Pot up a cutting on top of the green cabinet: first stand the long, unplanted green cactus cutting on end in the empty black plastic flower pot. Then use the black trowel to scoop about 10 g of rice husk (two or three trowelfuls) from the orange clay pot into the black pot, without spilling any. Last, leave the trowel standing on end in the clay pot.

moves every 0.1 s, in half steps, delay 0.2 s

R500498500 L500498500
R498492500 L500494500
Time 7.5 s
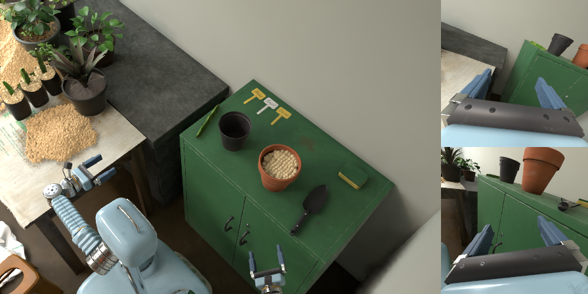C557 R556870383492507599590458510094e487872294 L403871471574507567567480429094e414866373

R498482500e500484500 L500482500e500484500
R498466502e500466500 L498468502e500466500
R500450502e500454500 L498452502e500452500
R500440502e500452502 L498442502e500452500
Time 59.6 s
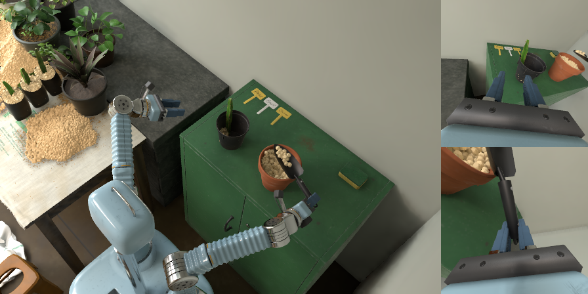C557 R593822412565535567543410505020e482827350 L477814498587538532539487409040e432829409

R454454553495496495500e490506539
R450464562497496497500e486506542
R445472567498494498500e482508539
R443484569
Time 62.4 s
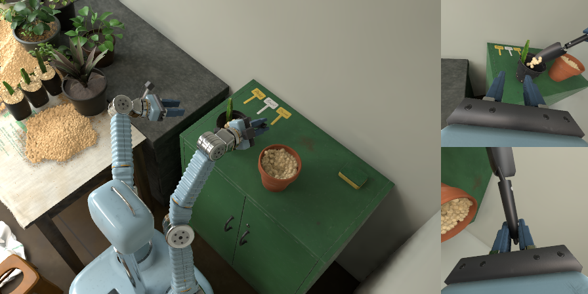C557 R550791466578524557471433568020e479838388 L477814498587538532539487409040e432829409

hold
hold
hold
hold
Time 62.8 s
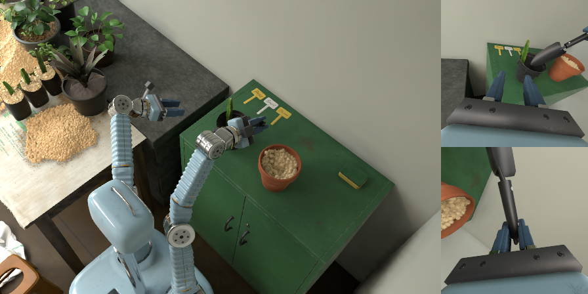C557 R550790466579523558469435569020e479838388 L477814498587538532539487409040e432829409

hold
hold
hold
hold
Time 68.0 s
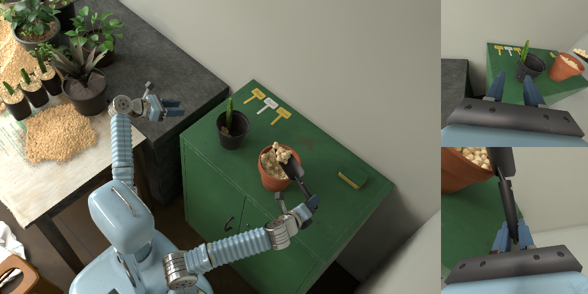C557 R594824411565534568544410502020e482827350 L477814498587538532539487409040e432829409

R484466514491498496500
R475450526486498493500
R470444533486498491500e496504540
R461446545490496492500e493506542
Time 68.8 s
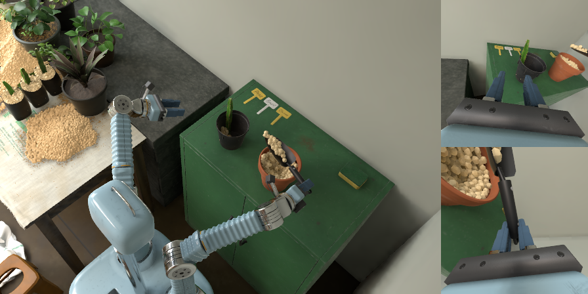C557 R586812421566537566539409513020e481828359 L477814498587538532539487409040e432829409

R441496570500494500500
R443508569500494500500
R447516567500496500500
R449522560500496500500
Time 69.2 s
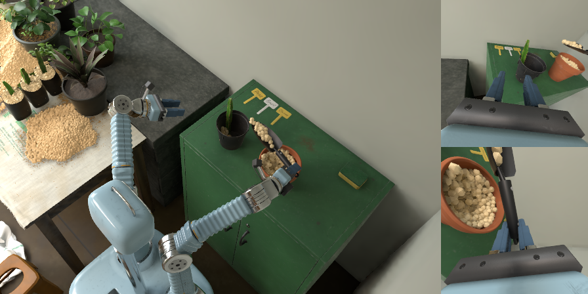C557 R575809434564537567537408515020e477830365 L477814498587538532539487409040e432829409

R454520553500496498500
R459512548497496495500
R466502540492496491500
R477482527485496485500
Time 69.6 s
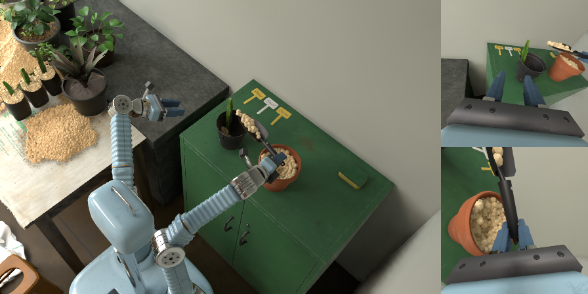C557 R566813446562537569536408517020e471832370 L477814498587538532539487409040e432829409

R490466512477498476500
R495456505473498471500
R493454506473498469500
R490452510475498469500
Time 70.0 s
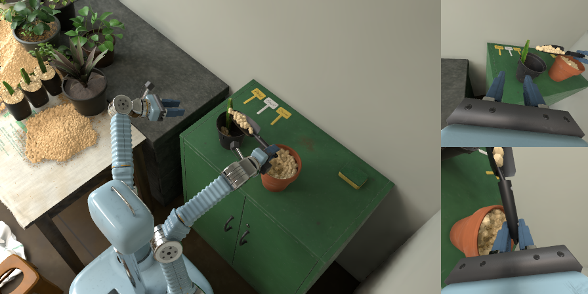C557 R561812453565538567527407527020e470834374 L477814498587538532539487409040e432829409

R486452513475498469500
R483456518475496471500
R482456520475496469500
R479458525475494469500
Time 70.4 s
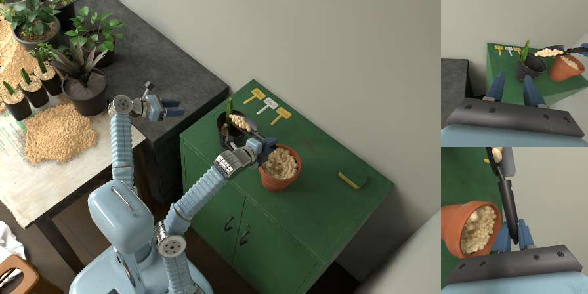C557 R559803455571535561507410544020e472835379 L477814498587538532539487409040e432829409

R477460527477494468500
R476462530477492468500
R472466531477492468500
R473472526480492474500
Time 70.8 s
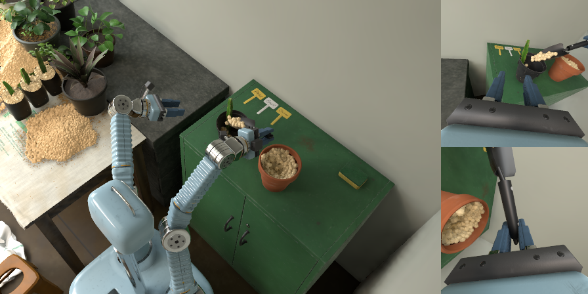C557 R555796460576530558487420558020e476837384 L477814498587538532539487409040e432829409

R478478521486494481500
R488486511494496489500
hold
R499496496500500498500
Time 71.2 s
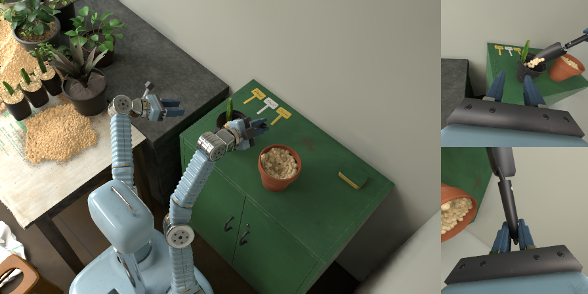C557 R550791465578524558471433568020e479838388 L477814498587538532539487409040e432829409

hold
hold
hold
hold
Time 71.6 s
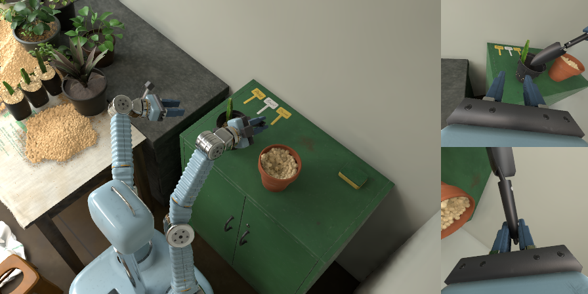C557 R550790466579523558469434569020e479839388 L477814498587538532539487409040e432829409

hold
hold
hold
hold
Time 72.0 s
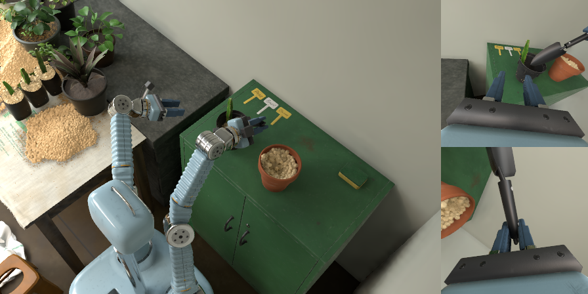C557 R550790466579523558469434569020e479839388 L477814498587538532539487409040e432829409

hold
hold
hold
hold
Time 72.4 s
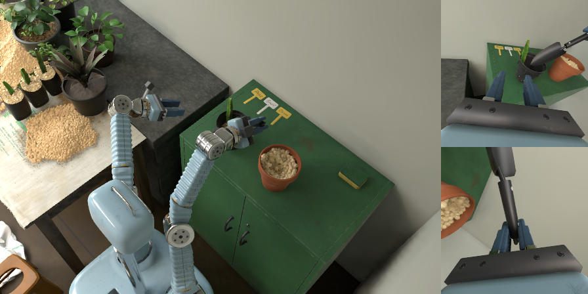C557 R550790466579523558469434569020e479839388 L477814498587538532539487409040e432829409

R513488477506502507500
R531478454513502512500
R552470428518504517500
R562472415518504519500
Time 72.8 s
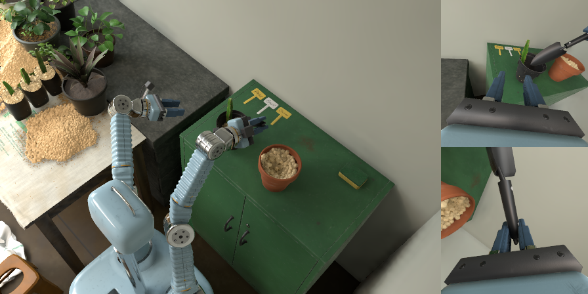C557 R550790465579523557470433568020e480838388 L477814498587538532539487409040e432829409

R570478405515506515500
R571484403510508510500
R571486401506508507500
R569484401503508503500
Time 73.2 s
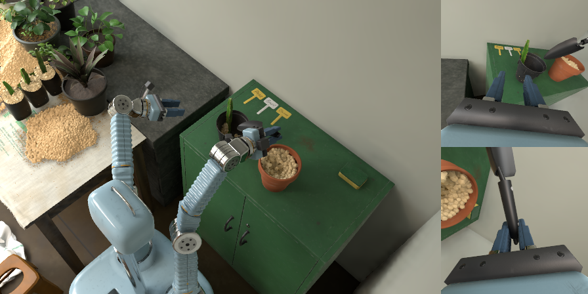C557 R562785450577525558480423561020e485834380 L477814498587538532539487409040e432829409

R564476407499506494500
R553466415493506485500
R537452425484504475500
R525444435478504464500
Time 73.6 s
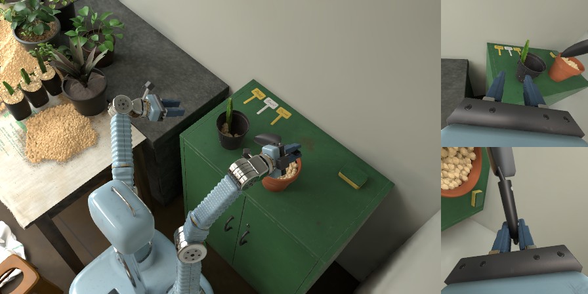C557 R575782432579526555484422560020e490831372 L477814498587538532539487409040e432829409

R510444451475502458500
R501454467471502461500
R502478491465504471500
R508506517462508484500
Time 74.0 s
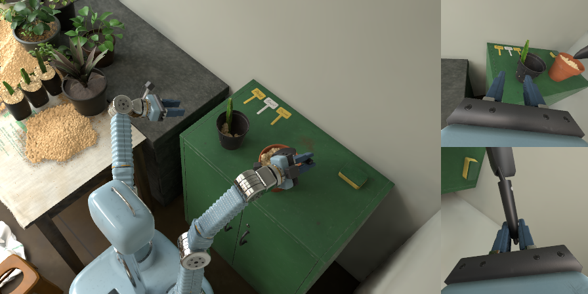C557 R581773419585515551470435570020e492829366 L477814498587538532539487409040e432829409

R510534539462510494500
R510548547465510499500
R507554541472508502500
R501556535478508503500
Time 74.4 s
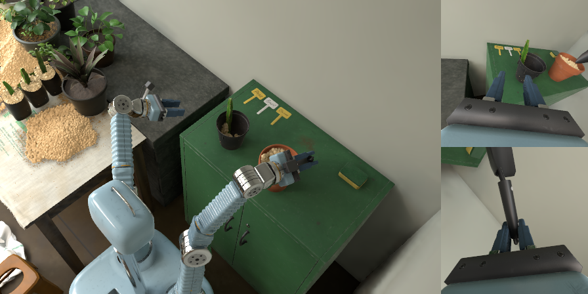C557 R583773421589515544465459584020e494831370 L477814498587538532539487409040e432829409

R498552527486506501500
R493550524489504498500
R494546518491504498500
R493544514491504498500
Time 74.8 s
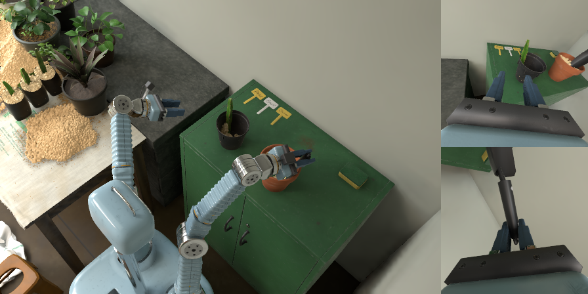C557 R584784429591522536470473592020e489833377 L477814498587538532539487409040e432829409

R495542513492504500500
R493542516492504500500
R495536513491504498500
R496528509e477512519
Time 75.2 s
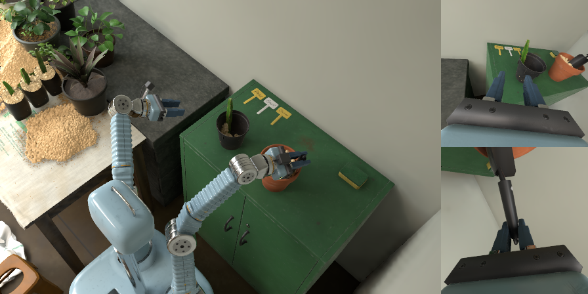C557 R583794433592522533472479594020e480834380 L477814498587538532539487409040e432829409

R498514502e488508513
Re495504507
hold
hold
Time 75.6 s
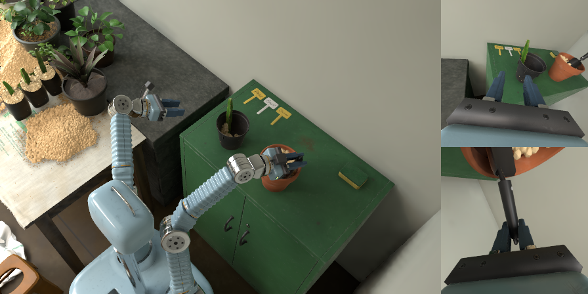C557 R582800435593523530473482595020e476836383 L477814498587538532539487409040e432829409

hold
hold
hold
R502498498
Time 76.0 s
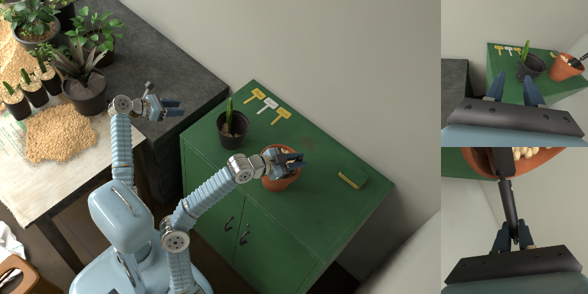C557 R582800435592523530473482595020e476836383 L477814498587538532539487409040e432829409

hold
hold
hold
hold
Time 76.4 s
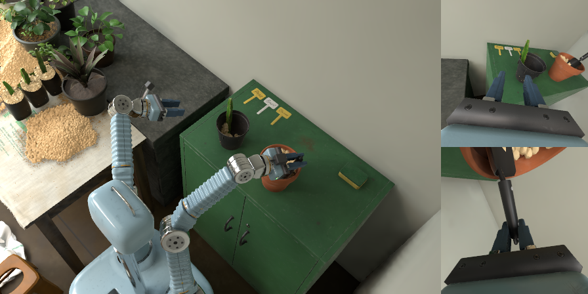C557 R582800435592523530473482595020e476836383 L477814498587538532539487409040e432829409

hold
hold
hold
hold
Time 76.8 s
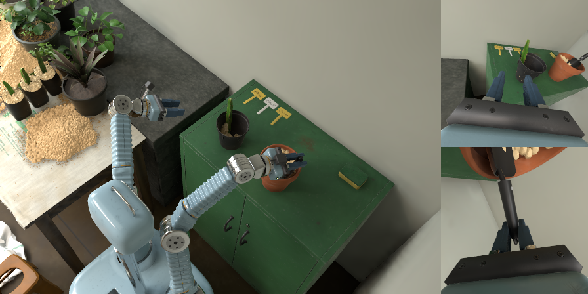C557 R582800435592523530473482595020e476836383 L477814498587538532539487409040e432829409

hold
hold
hold
hold
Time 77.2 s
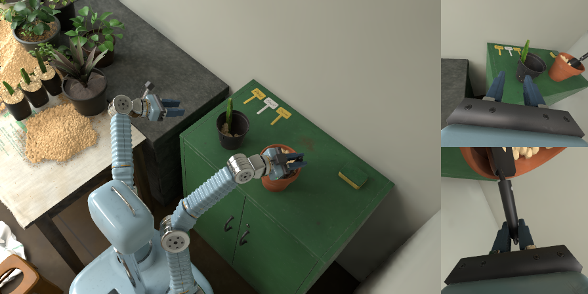C557 R582800435592523530473482595020e476836383 L477814498587538532539487409040e432829409

hold
hold
hold
hold
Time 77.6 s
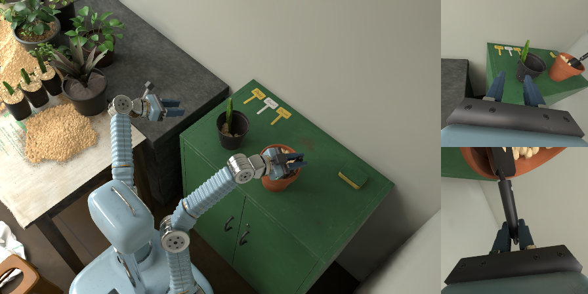C557 R582800435592523530473482595020e476836383 L477814498587538532539487409040e432829409

hold
hold
hold
hold
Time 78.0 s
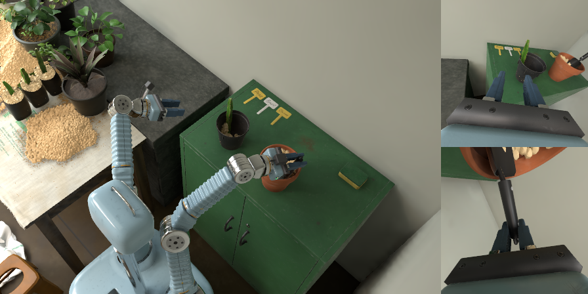C557 R582800435592523530473482595020e476836383 L477814498587538532539487409040e432829409

hold
hold
hold
hold
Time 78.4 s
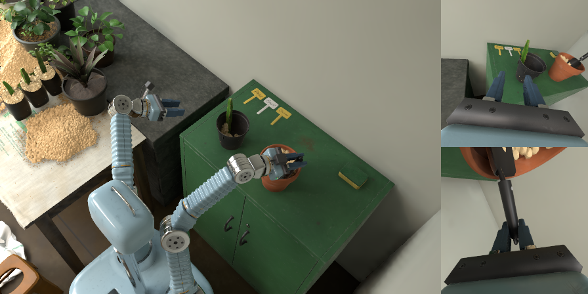C557 R582800435592523530473482595020e476836383 L477814498587538532539487409040e432829409

hold
hold
hold
hold
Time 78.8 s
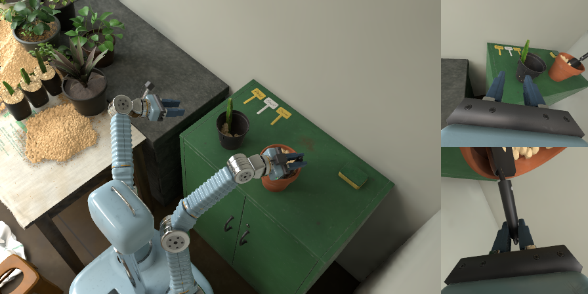C557 R582800435592523530473482595020e476836383 L477814498587538532539487409040e432829409

hold
hold
hold
hold
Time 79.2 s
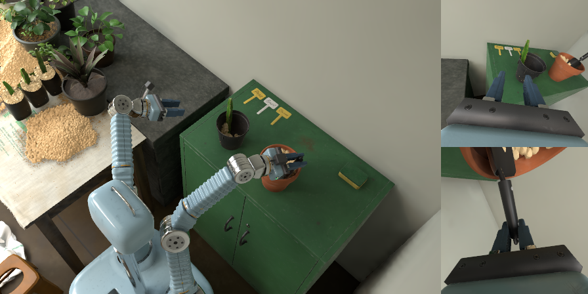C557 R582800435592523530473482595020e476836383 L477814498587538532539487409040e432829409

hold
hold
hold
hold
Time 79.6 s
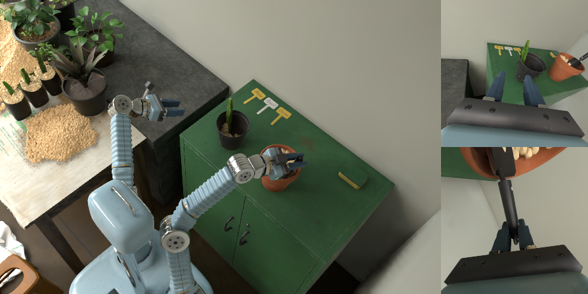C557 R582800435592523530473482595020e476836383 L477814498587538532539487409040e432829409

hold
hold
hold
hold
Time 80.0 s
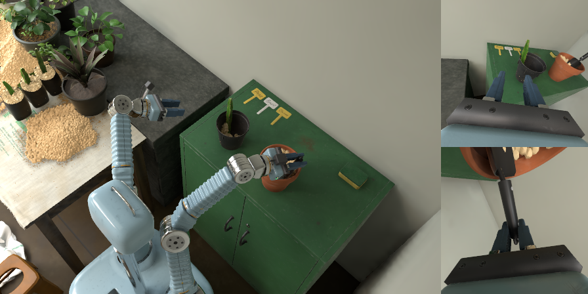C557 R582800435592523530473482595020e476836383 L477814498587538532539487409040e432829409

hold
hold
hold
hold
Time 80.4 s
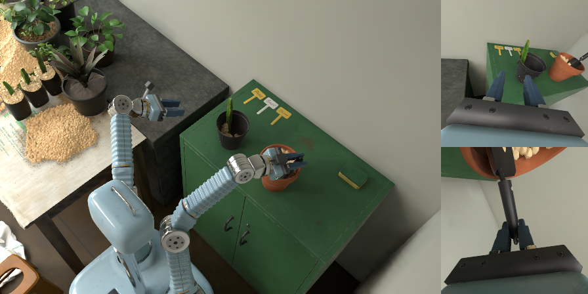C557 R582800435592523530473482595020e476836383 L477814498587538532539487409040e432829409

hold
R501496496498500498540
R501496496498500498540
R500496498500500500537
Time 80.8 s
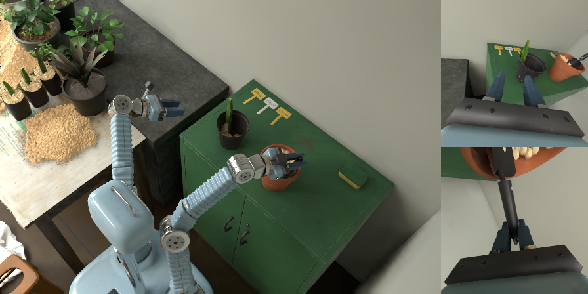C557 R582800435592523530473482595020e476836383 L477814498587538532539487409040e432829409

hold
R500498498500500500500
hold
R495498495
